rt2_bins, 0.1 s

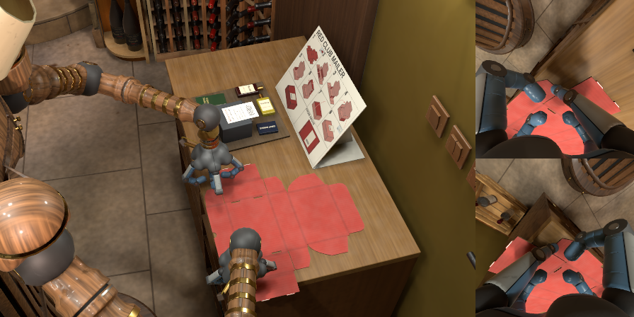R 529 -161 820, 3 17 -98, 14 97 18, 17, tips 0 -2 179, 34 0 132, 0 35 132, -34 0 132. L 579 190 820, -2 -16 -99, 14 98 -16, 17, tips 0 2 180, 34 0 132, 0 -34 132, -34 0 132. Base. Camera 224 -901 2329, 24 59 -77, 93 -38 0

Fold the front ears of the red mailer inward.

0 127 125 128 127 128 134 236 128 129 128 128 128 128 128 128 128 128 128 128 120 125 128 127 127 132 253 128 128 128 128 128 128 128 128 128 128 128 128 128 128 128
